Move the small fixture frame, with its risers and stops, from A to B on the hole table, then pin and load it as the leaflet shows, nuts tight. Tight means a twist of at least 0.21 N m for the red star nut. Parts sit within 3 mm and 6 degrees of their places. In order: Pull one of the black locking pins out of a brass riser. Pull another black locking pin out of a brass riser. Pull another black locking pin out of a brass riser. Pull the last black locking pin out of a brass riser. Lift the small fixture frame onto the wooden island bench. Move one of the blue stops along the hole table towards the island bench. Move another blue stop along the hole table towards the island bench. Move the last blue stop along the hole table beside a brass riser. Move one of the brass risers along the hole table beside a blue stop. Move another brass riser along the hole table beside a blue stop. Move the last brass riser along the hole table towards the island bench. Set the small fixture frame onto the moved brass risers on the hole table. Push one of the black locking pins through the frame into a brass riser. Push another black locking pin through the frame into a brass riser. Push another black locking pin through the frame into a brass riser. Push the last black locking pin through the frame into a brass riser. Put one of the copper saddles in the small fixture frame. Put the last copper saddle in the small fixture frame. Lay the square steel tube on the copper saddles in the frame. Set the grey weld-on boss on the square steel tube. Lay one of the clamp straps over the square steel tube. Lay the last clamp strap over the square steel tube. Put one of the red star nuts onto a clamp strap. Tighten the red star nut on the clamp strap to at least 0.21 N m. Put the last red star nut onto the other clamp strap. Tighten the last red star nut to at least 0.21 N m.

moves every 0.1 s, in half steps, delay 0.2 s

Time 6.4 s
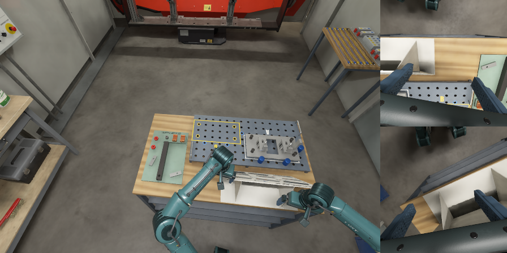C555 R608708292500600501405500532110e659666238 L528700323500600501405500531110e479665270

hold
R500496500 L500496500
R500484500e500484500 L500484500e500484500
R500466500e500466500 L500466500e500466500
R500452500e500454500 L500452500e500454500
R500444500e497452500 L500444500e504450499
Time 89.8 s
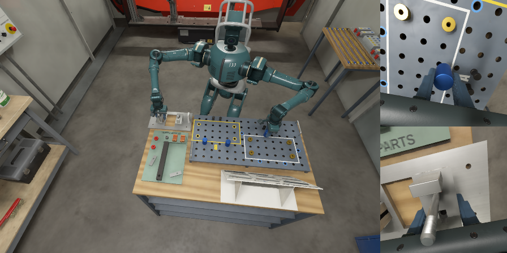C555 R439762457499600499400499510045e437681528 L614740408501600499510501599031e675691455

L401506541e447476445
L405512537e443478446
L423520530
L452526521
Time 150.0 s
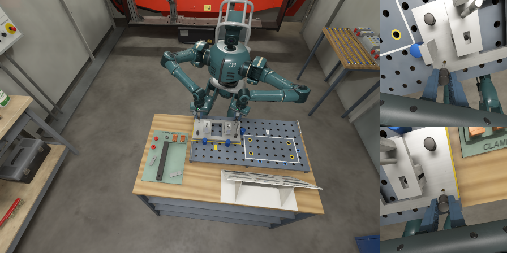C555 R509740440500600499401500510019e463666496 L572738434500600499419500559019e647679432

hold
hold
hold
R500502500 L500502500
R500506500 L500506500
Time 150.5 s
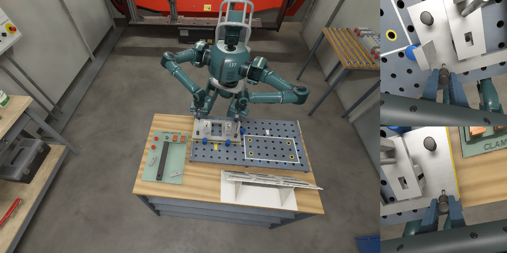C555 R509740440500600499401500510019e463666496 L572740434500600499419500559019e647680432

R500512500 L500510500
R502514499 L500514500e497498500
R502518499 L500518500
R500522500 L500522500
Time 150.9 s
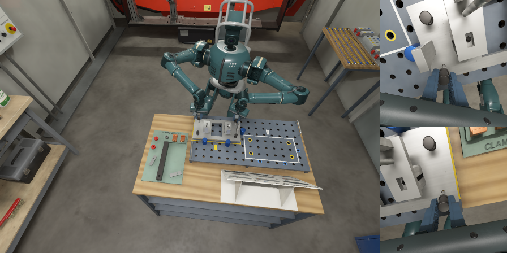C555 R509742440500600499401500510019e463666496 L572742434500600500419500559019e647680431

R500524500 L500524500
R500526500 L500526500
R500524500 L500524500
R500520500 L500520500
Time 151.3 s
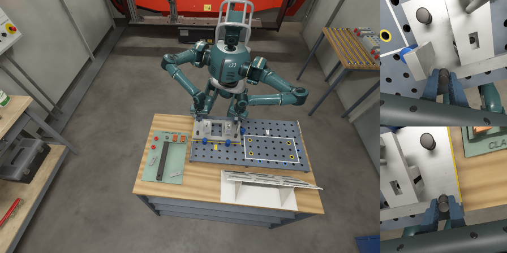C555 R509746440500600499401500510019e463669495 L572747434500600499419501559019e647681431

R500512500 L500512500
hold
hold
R500502500500500500511 L500502500500500500511
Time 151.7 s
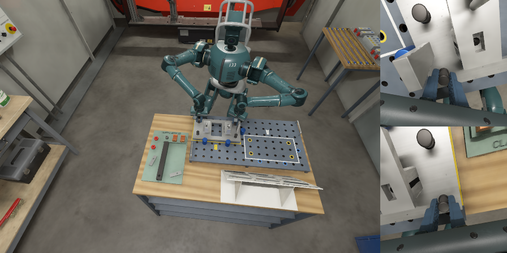C555 R509750440500600499401500510019e463671494 L572750434500600499419501559019e646683431

hold
hold
hold
R498486501 L500488500
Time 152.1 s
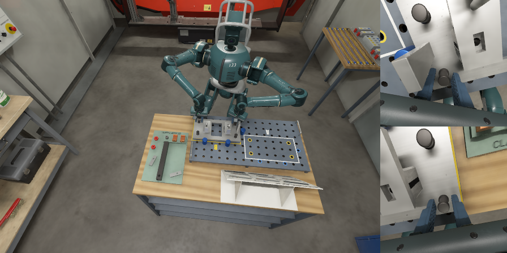C555 R509750440500600499401500510030e463671494 L572750434500600499419501559030e646683431

R497466503 L500468500
R482448510500504500500 L500442500
R460440524500512500500 L500416500
R435446538500520500503e458464558 L500402500e504460510
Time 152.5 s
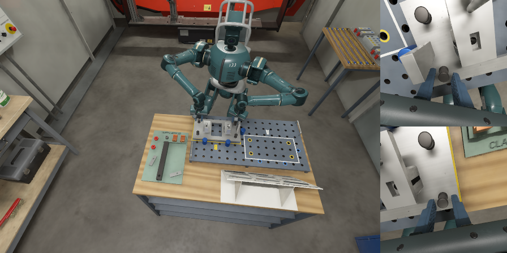C555 R509745440500600499401500510030e463669495 L572746434500600499419501559030e647682431

R420456548500524500500 L500398500e499454511
R415466552501524502505 L498412501e497464508
R414470553503526500500 L500436500
R414468551502526499500 L500462500
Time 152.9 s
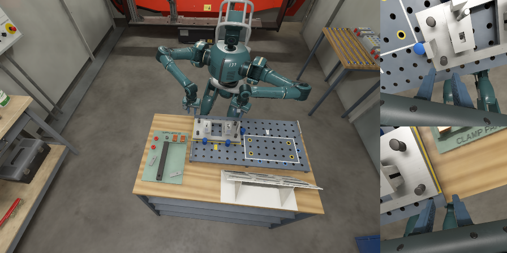C555 R495735449500600498403500524035e454662507 L572726434500600499419501559030e648674433

R413468552500526500500 L500484500
R413470552501524502504 L500496500
R413470552501524502500e472500580
R413468552501526502500e476502582
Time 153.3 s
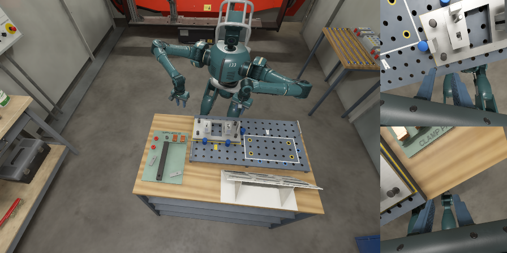C555 R477728460500600498409501542038e444661524 L572719434500600499419501559030e647671434

R413470552500526500500e479508579
R413472552500526500503
R411472553501526502500
R413476552501526502500
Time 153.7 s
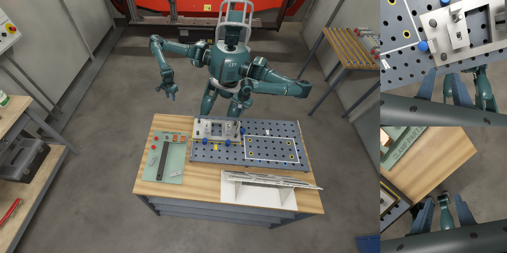C555 R459722471500600498418501558042e439662541 L572719434500600499419500559030e647671434

R416482549501524502500
R429492543500520500500
R450504530500514500500
R469508516501510502503 L500500500
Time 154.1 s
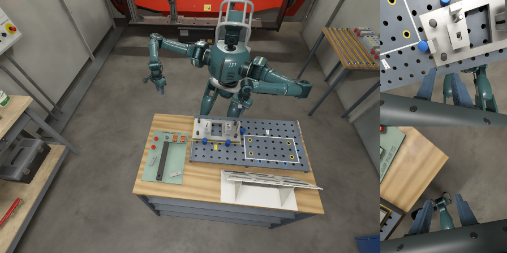C555 R441718482500600499430501572042e436667556 L572719434500600499419501559030e647671434

R487506506
hold
hold
hold
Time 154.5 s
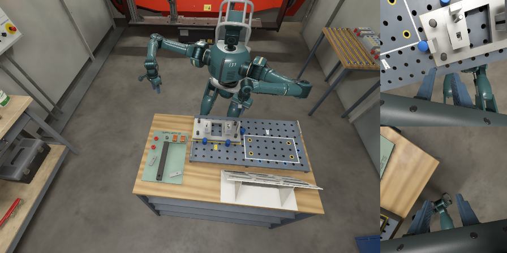C555 R436719485500600499435500576045e435670560 L572719434500600499419501559030e647671434

hold
B500500502
B499498507
B499494515
B498491524
B497488531
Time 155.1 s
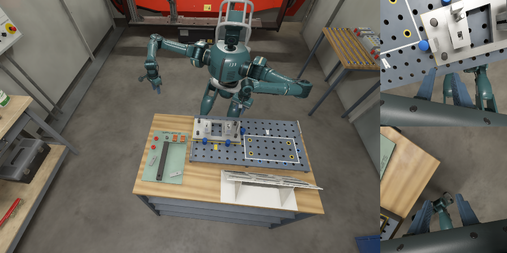C555 R436719484499600499434500575045e435670559 L574719435500600499418501558030e648671434

B497485539
B496482546
B496479553
B496476560
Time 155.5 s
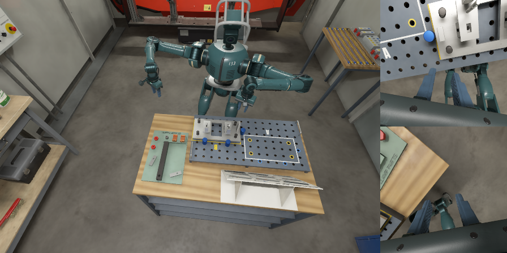C555 R438719475499600499427500568045e430670551 L579719439500600499413501549030e653671445

B496474565
B495473569
B495471574
B495469580
